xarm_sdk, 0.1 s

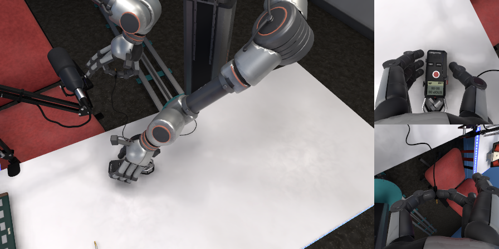R 465 -108 185, 28 -42 -86, 48 -72 51, 1, tips 0 -11 128, 23 77 145, 0 7 130, -23 78 145. L 669 3 31, 29 -58 -76, -89 -45 0, 53, tips 0 36 145, 23 -34 146, 0 -35 147, -23 -35 146. Base. Camera 969 348 757, -57 -24 -79, -38 92 0
right.set_servo_cartesian([464.6, -108.1, 185.3, 149.5, 0.0, 33.8])
right.set_gripper_position(5)
right.move_thumb(0.0, -11.4, 128.5)
right.move_index(23.0, 77.1, 144.7)
right.move_middle(0.0, 7.0, 130.3)
right.move_ring(-23.0, 77.7, 145.4)
left.set_servo_cartesian([669.2, 3.5, 30.9, -179.9, -40.2, -63.5])
left.set_gripper_position(356)
left.move_thumb(0.0, 35.8, 144.9)
left.move_index(23.0, -33.6, 146.4)
left.move_middle(0.0, -34.7, 146.8)
left.move_ring(-23.0, -35.4, 145.9)
base.move(0.0, 0.0, 0.0)

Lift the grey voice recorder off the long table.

right.set_servo_cartesian([464.8, -108.1, 185.2, 149.5, 0.0, 33.8])
right.set_gripper_position(0)
right.move_thumb(0.0, -4.3, 125.2)
right.move_index(23.0, 77.2, 144.6)
right.move_middle(0.0, -8.0, 119.3)
right.move_ring(-23.0, 77.6, 145.5)
left.set_servo_cartesian([669.1, 2.8, 30.1, -180.3, -39.5, -63.3])
left.set_gripper_position(370)
left.move_thumb(0.0, 37.3, 145.0)
left.move_index(23.0, -34.9, 146.4)
left.move_middle(0.0, -35.7, 146.9)
left.move_ring(-23.0, -40.9, 147.0)
